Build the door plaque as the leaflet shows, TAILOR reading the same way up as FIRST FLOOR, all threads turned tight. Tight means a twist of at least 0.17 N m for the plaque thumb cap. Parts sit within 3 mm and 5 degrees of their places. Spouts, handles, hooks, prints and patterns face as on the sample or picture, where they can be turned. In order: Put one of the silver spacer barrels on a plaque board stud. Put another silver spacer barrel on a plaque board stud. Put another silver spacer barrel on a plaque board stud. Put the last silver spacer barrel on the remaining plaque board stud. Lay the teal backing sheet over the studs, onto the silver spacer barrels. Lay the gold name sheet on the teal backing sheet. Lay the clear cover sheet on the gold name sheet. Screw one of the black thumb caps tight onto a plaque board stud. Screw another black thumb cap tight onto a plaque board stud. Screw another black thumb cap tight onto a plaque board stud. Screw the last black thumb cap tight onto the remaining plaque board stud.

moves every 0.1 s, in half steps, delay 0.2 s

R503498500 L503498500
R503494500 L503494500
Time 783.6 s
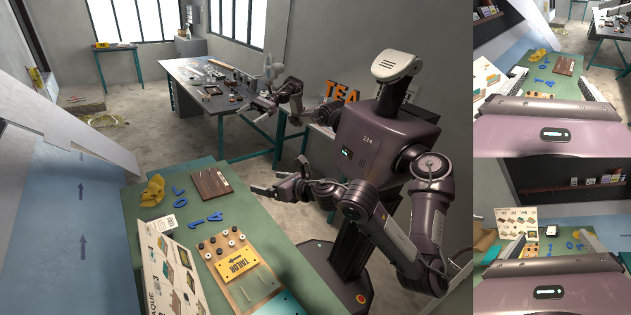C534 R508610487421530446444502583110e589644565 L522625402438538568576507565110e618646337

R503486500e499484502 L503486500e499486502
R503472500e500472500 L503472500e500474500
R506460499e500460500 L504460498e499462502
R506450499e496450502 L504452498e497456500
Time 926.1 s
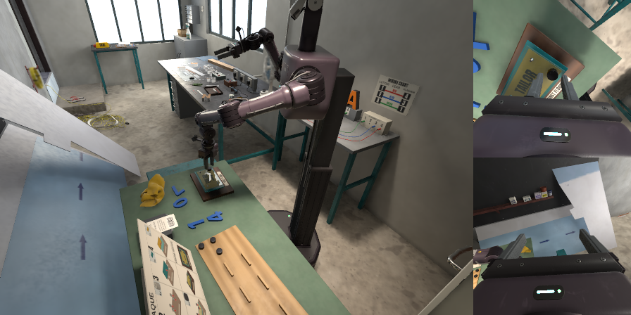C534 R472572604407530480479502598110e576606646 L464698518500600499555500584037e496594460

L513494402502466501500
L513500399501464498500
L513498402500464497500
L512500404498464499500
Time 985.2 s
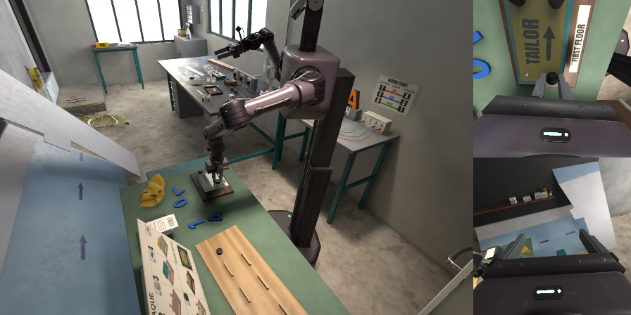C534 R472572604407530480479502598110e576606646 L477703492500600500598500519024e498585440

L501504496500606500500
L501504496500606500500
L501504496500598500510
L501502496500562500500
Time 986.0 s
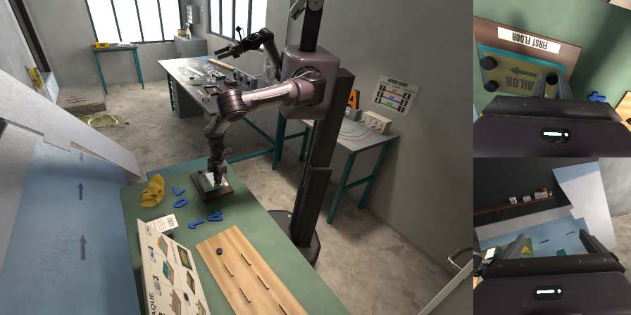C534 R472572604407530480479502598110e576606646 L477703492500600500556500417034e496579445

hold
hold
L503498500500494500500
L503498500500456500500
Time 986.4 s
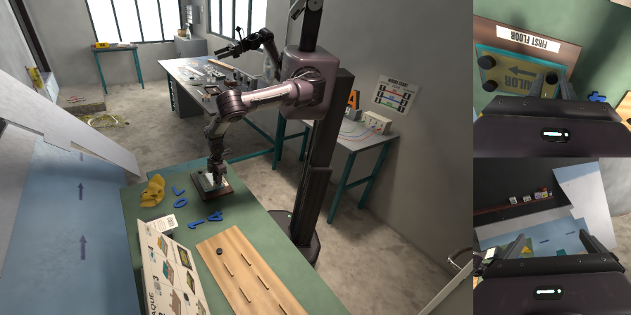C534 R472572604407530480479502598110e576606646 L477703492500600500556500417034e496579445

L503500497500414500500
L501500496500396500500
L503500497500392500500
L501500498499392502500
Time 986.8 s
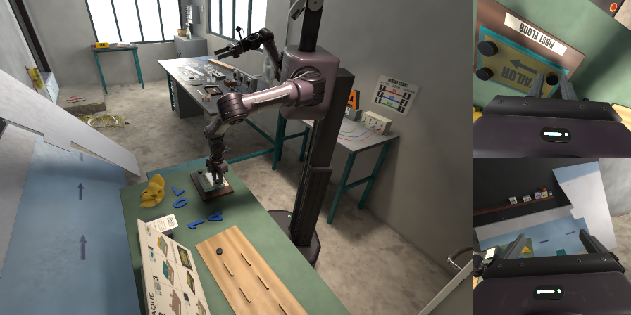C534 R472572604407530480479502598110e576606646 L477703492500600500586500449034e498583441

L501500498499392502500
L501498498500392500500
L504498498500392500500
L503500497500392500500
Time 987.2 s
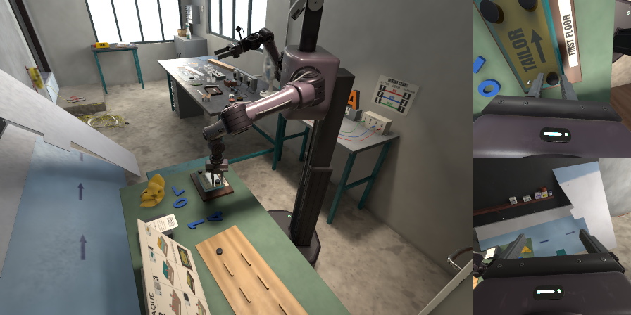C534 R472572604407530480479502598110e576606646 L477704492500600500596500528034e501590437

L501500498500392500500
L501500498500392500500
L503498500499392502500
L503498500499392502500
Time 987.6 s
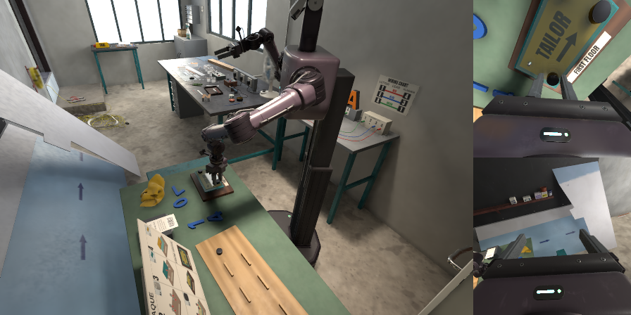C534 R472572604407530480479502598110e576606646 L477703492501600500545500589034e504597434

L501500498502392501500
L503500497502392501500e513522497
L503500497500392500500
L501498498500392500500
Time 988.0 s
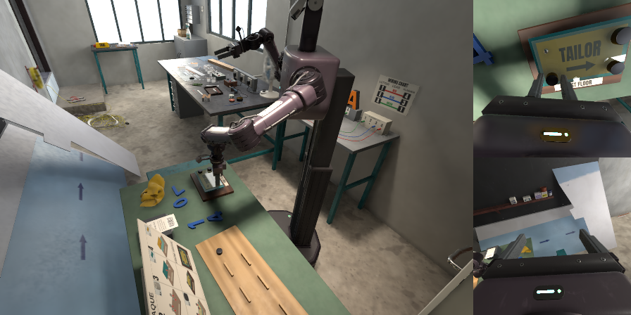C534 R472572604407530480479502598110e576606646 L477704492500600500465500594034e508602433

L501500498500392500500
L503500500500392500500
L503500500500392500500
L501498498500392500500e510518503
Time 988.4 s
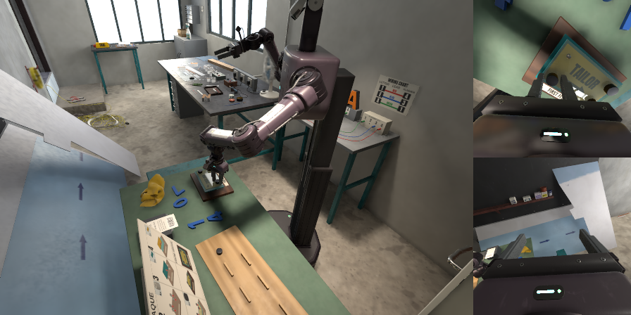C534 R472572604407530480479502598110e576606646 L477704492500600500408500539034e511608432

L501498498500392500500
L501498498500392500500
L503500500500392500500
L503500500500392500500
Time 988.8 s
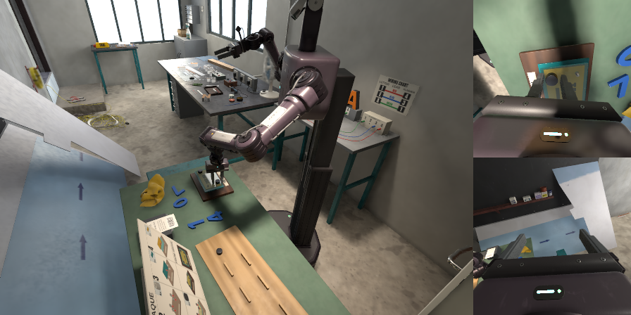C534 R472572604407530480479502598110e576606646 L477703492500600500409500459034e515612432

L503500500500392500500
L501498498500392500500e503506503
L503498497500398500500e496496502
L501498496500436500500
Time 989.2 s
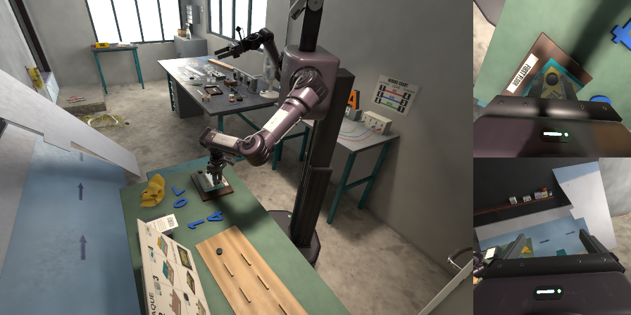C534 R472572604407530480479502598110e576606646 L477704493500600500468500405034e517616433

L501500498500478500500
hold
L503498500500500500480
hold
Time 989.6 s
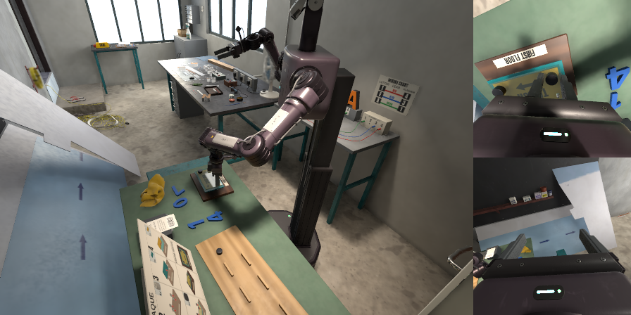C534 R472572604407530480479502598110e576606646 L477704492500600500506500400034e517616433

hold
hold
hold
hold
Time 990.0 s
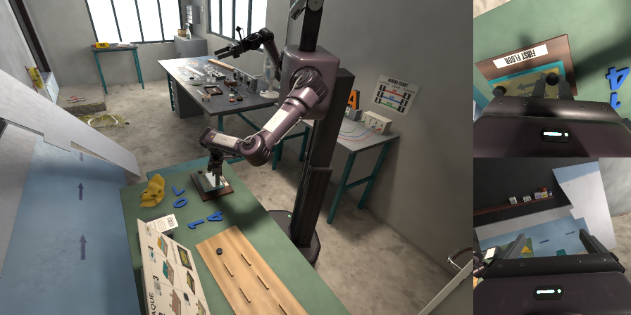C534 R472572604407530480479502598110e576606646 L477703492500600500506500400024e517616433

L501500498500546500500
L501500498500592500500
L501500498502608501500
L501500498502608501500
L501500498500608500500e480476499
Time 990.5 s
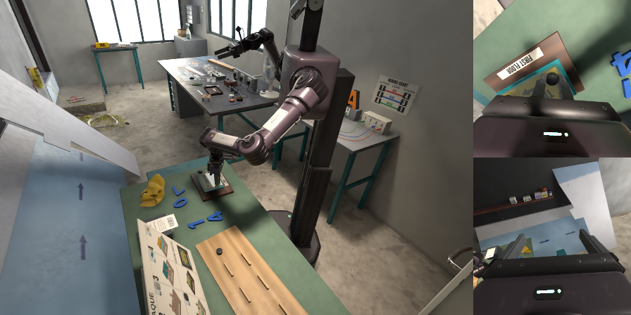C534 R472572604407530480479502598110e576606646 L477703492500600500463500407024e515613433

L501500498500608500500
L501500498500608500500
L503500500500608500500
L503500500500608500500
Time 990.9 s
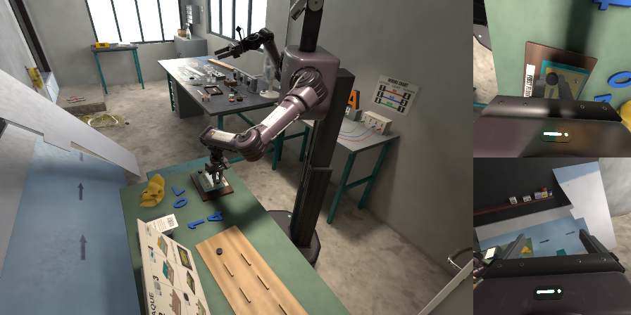C534 R472572604407530480479502598110e576606646 L477703492500600500407500464024e512608433

L503500500500608500500e482474506
L504500498500608500500
L504500498500608500500
L504500498500610500500
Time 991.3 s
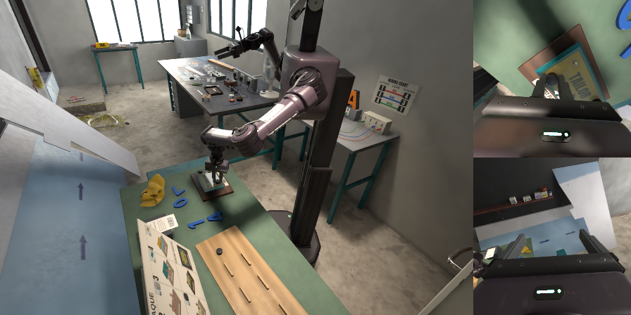C534 R472572604407530480479502598110e576606646 L477703492500600500410500543024e508603433

L504500498500610500500
L504500498500608500500
L504500498500608500500e480472515
L504500498498608499500
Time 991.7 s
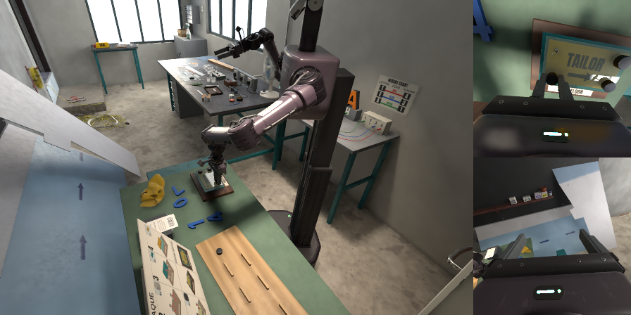C534 R472572604407530480479502598110e576606646 L477704492500600500471500596024e505598434

L504500498498608499500
L503500497500608500500
L503500497500608500500
L503500497500610500500
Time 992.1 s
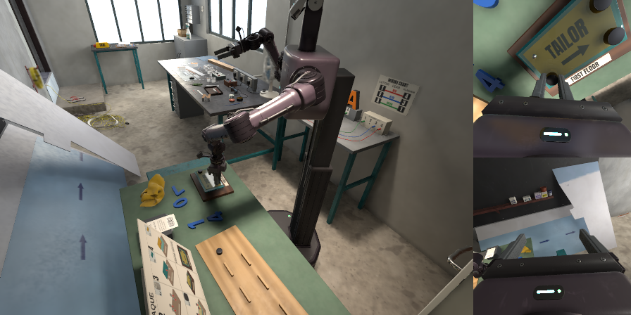C534 R472572604407530480479502598110e576606646 L477704492500600500550500587024e502592436

L503500497500610500500
L503500497500608500500
L503500497500608500500e490484515
L503500497500608500500
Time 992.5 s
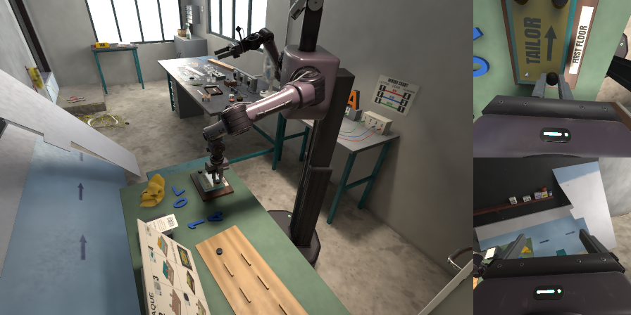C534 R472572604407530480479502598110e576606646 L477704492500600500598500522024e499586439

L503500497500608500500
L503500497500608500500
L503500497500600500510
L503500497500562500500
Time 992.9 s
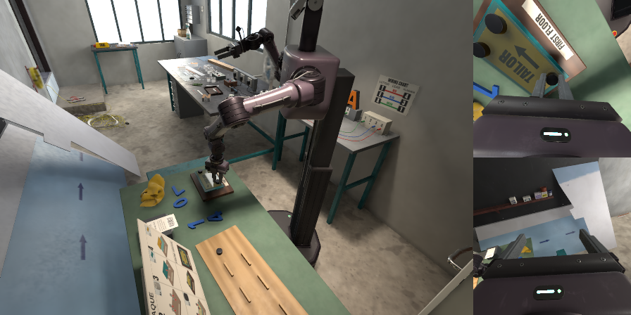C534 R472572604407530480479502598110e576606646 L477704492500600500583500444024e496581443

L503500497500522500500
hold
hold
hold
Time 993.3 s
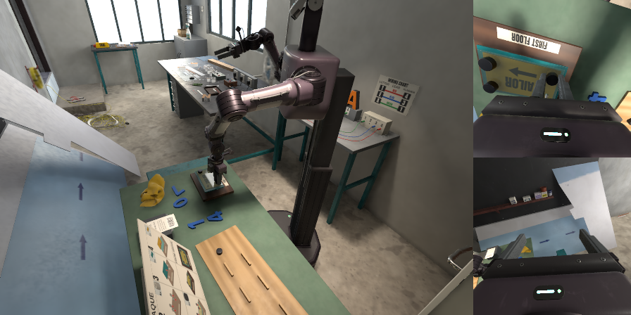C534 R472572604407530480479502598110e576606646 L477704492500600500555500417034e496579445

hold
hold
L501498498500492500500
L501498498500454500500
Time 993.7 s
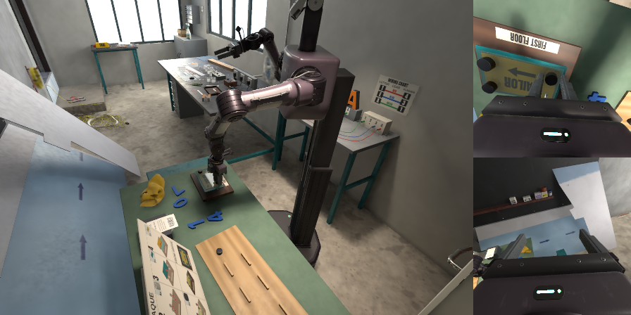C534 R472572604407530480479502598110e576606646 L477704492500600500556500417034e496579445

L501500498500414500500
L503500497499396502500
L501500496499392502500
L501498498500392500500
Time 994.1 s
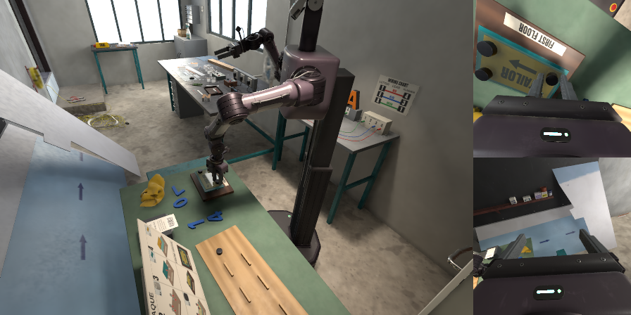C534 R472572604407530480479502598110e576606646 L477704492500600500586499449034e497583442

L501498498500392500500
L503500497500392500500
L501500498500392500500
L501500498499392502500
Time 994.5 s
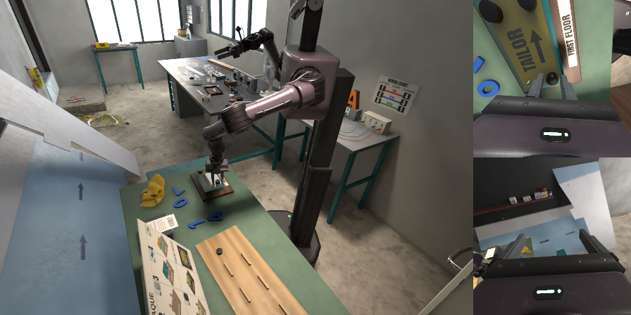C534 R472572604407530480479502598110e576606646 L477704492501600500596500528034e501590437

L503500500499392502500
L504498498502392501500e512522492
L501498498502392501500
L500498500500392500500
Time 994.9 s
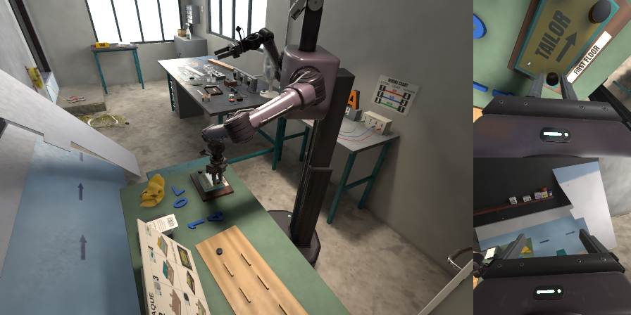C534 R472572604407530480479502598110e576606646 L477704492500600500545500589034e504596435

L503500497500392500500
L503500497500392500500
L503500497500392500500
L501500498500392500500
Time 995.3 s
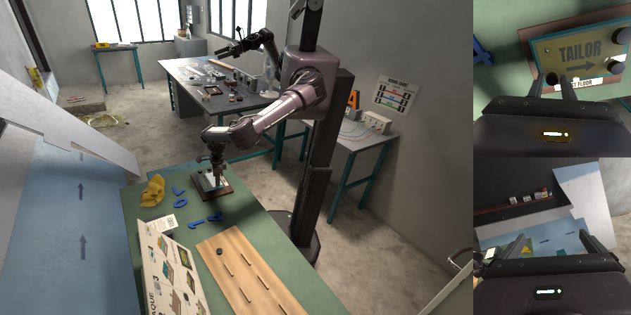C534 R472572604407530480479502598110e576606646 L477704492500600500465500594034e508602433

L503500500500392500500
L503498500500392500500e510520503
L501498498500392500500
L501498498500392500500
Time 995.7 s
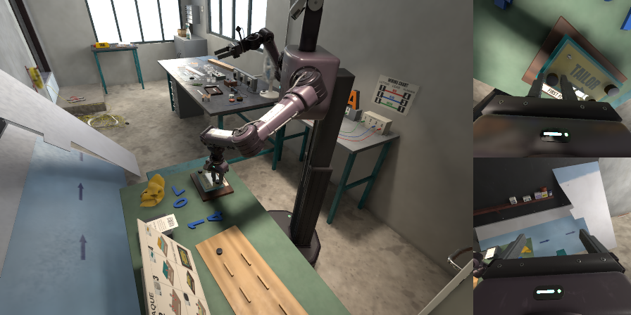C534 R472572604407530480479502598110e576606646 L477704492500600500408500538034e511607432

L501500498500392500500
L501500498500392500500
L503500500500392500500
L504498498500392500500e509516505
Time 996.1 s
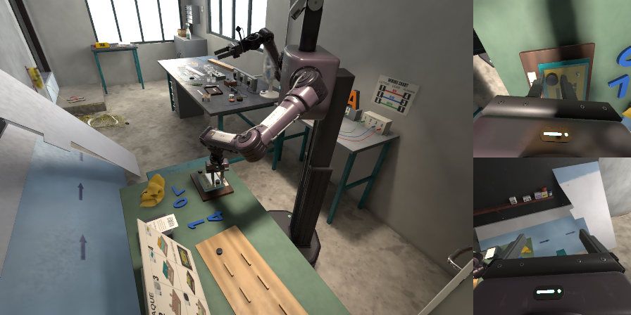C534 R472572604407530480479502598110e576606646 L477704492500600500409500459034e515612432

L501498498500392500500
L501500498500392500500
L501500498500400500500e502506504
L501498498500438500500
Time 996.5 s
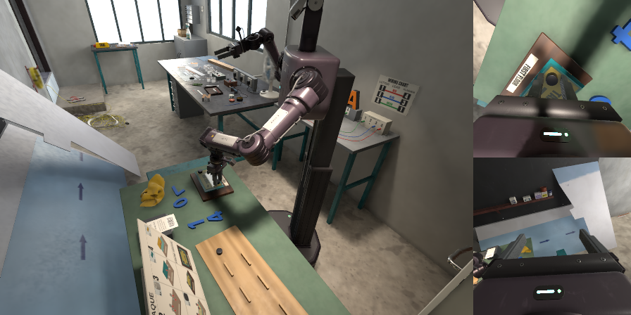C534 R472572604407530480479502598110e576606646 L477704492500600500468500405034e518616433

L501498498500478500500
hold
L503498497500500500480
hold
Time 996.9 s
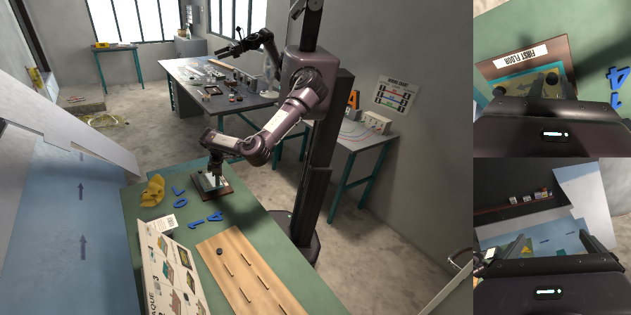C534 R472572604407530480479502598110e576606646 L477704492500600500506500400034e517616433

hold
L501500498
hold
hold
hold
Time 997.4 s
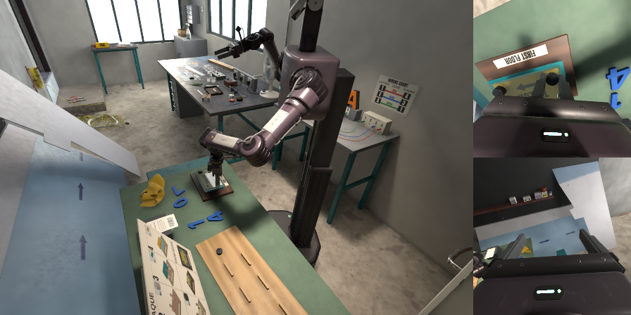C534 R472572604407530480479502598110e576606646 L477704492500600500506500400024e517616433

hold
L501500498500546500500
L501500498500592500500e483478499
L501500498500606500500
L501500498500608500500
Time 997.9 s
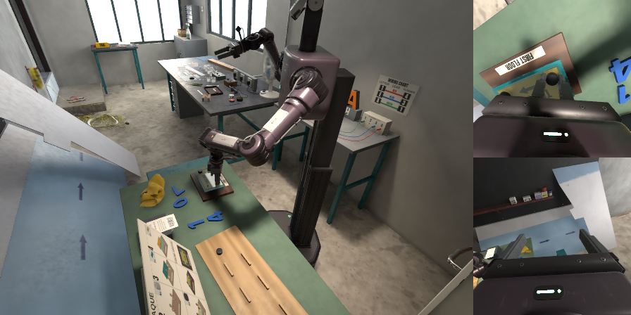C534 R472572604407530480479502598110e576606646 L477704492500600500472500404024e516614433

L501500498500608500500
L503500500500608500500
L503500500500608500500e482474500
L503500500500608500500
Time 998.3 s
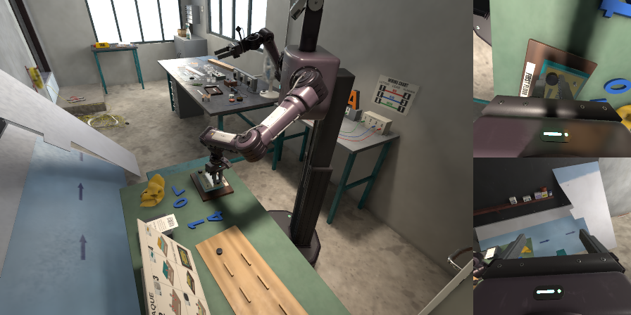C534 R472572604407530480479502598110e576606646 L477704492500600499411500454024e512610433

L503500500500610500500
L503500500501608498500
L503500500501608498500
L504500498500608500500
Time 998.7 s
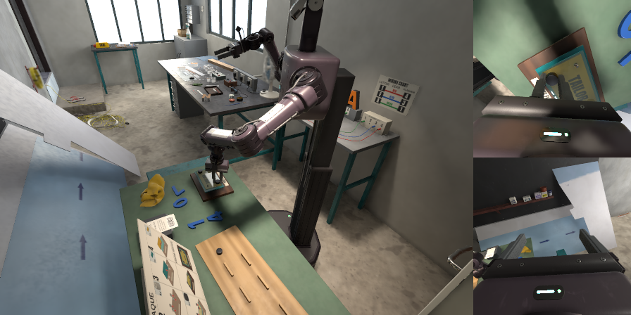C534 R472572604407530480479502598110e576606646 L477704492500600500406500534024e509604433

L504500498500608500500e482474509
L504500498500610500500
L504500498500610500500
L504500498500608500500
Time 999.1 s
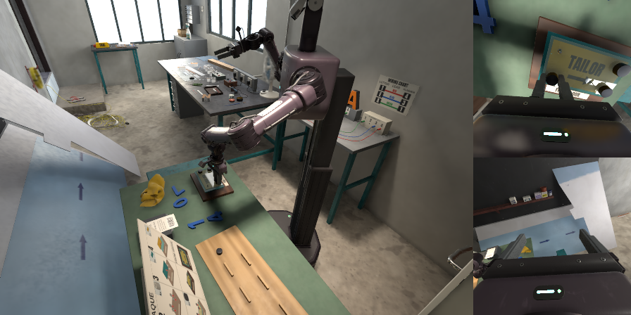C534 R472572604407530480479502598110e576606646 L477704492500600500461500592024e506599434

L504500498500608500500
L504500498500608500500e482472516
L504500498500608500500
L504500498498608499500
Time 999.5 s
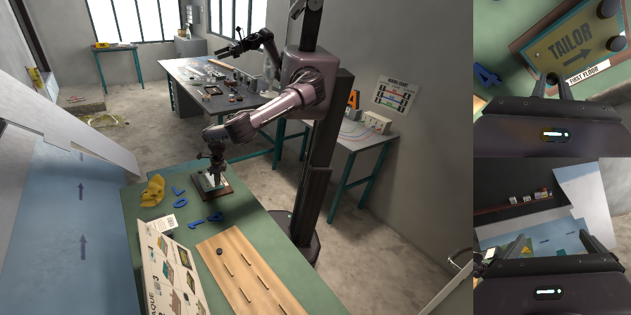C534 R472572604407530480479502598110e576606646 L477704492500600500541500591024e502593436

L504500498498608499500
L503500497500610500500
L503500497500610500500
L503500497500608500500e493490512
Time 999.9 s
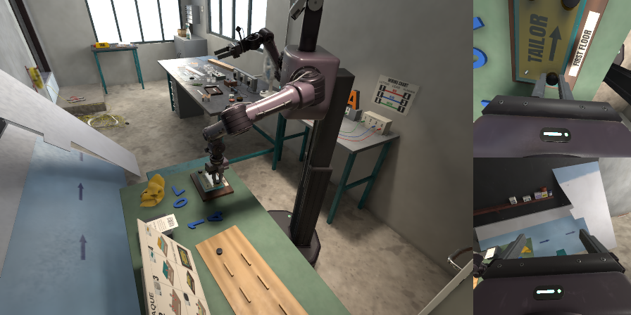C534 R472572604407530480479502598110e576606646 L477704492500600500595500532024e499587439

L503500497500608500500e498502506
L503500497500608500500
L503502497500608500500
L503502497500600500510
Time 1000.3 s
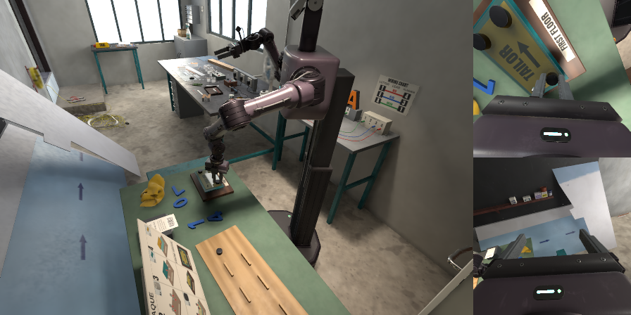C534 R472572604407530480479502598110e576606646 L477704492500600500588500453024e498584441

L503500497500562500509
L503500497500522500500
hold
hold
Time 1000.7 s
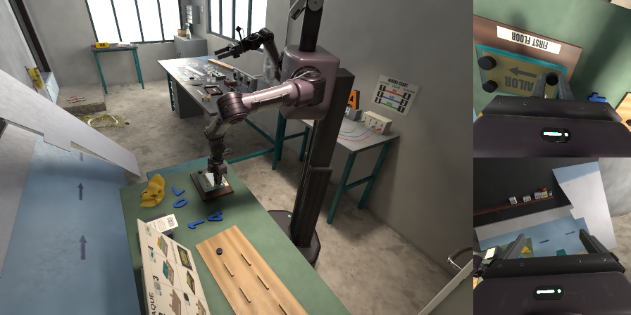C534 R472572604407530480479502598110e576606646 L477704492500600500556500417028e496580444

hold
hold
hold
L501500498500492500500
L501500498500454500500
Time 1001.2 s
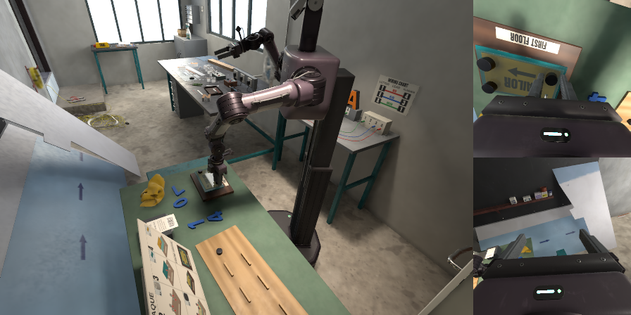C534 R472572604407530480479502598110e576606646 L477704492500600500556500417033e496580444

L501498498500414500500
L503498497500396500500
L503500497500392500500
L501500498500392500500
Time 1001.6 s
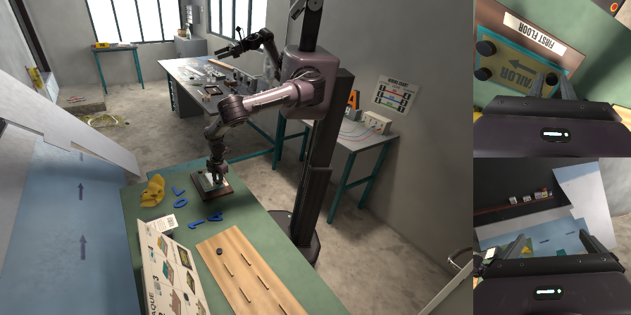C534 R472572604407530480479502598110e576606646 L477704492500600500586500449033e498585440

L501498498500392500500
L501498498500392500500
L501500498499392502500
L501500498499392502500
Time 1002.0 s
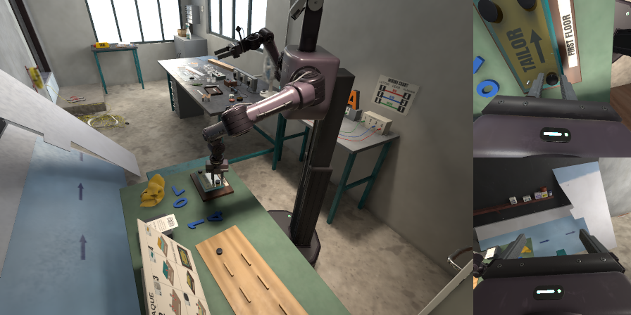C534 R472572604407530480479502598110e576606646 L477704492501600500596499528033e502592436

L501498498500392500500
L501498498500392500500
L503498500500392500500
L501500498499392502500
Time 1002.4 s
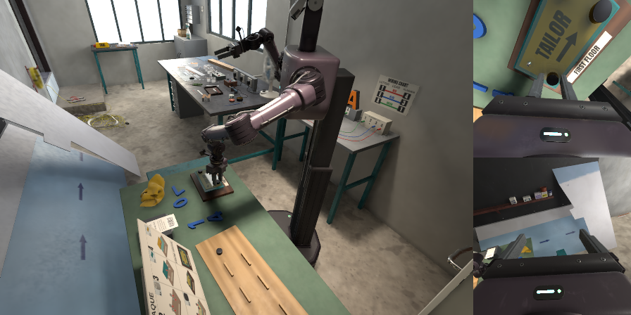C534 R472572604407530480479502598110e576606646 L477704492501600500545500589033e505598434

L503500497499392502500e511518496
L501498498502392501500
L501498498502392501500
L503500500500392500500
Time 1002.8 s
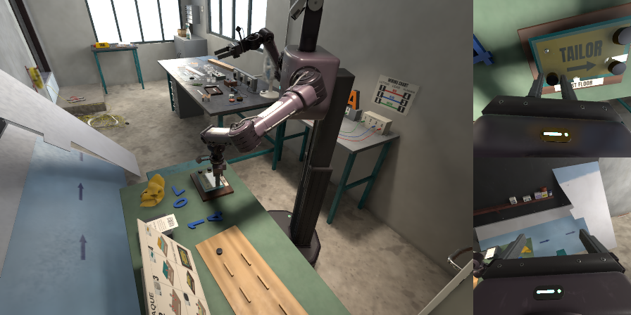C534 R472572604407530480479502598110e576606646 L477704492500600500465500594033e508603433

L501500498500392500500
L501498498500392500500
L503498497500392500500
L503498500500392500500
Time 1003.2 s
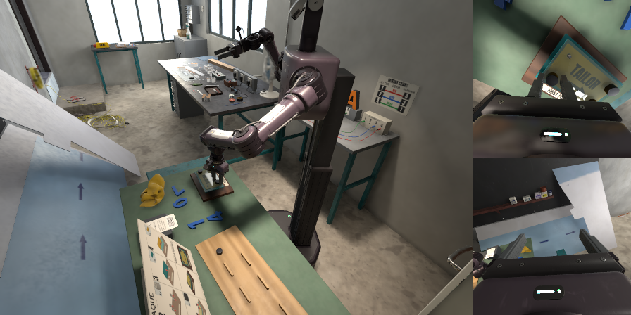C534 R472572604407530480479502598110e576606646 L477704492500600500408500538033e512608432

L503500500500392500500
L501500498500392500500e509516505
L501500498500392500500
L501498498500392500500
